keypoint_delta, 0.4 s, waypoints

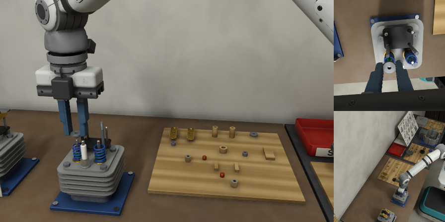R -176 290 584, 0 100 0, 99 0 -12, 21. Base. Camera 450, 0 40 92, 100 0 0

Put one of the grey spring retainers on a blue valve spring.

R500515499510499500490499502 B501500500
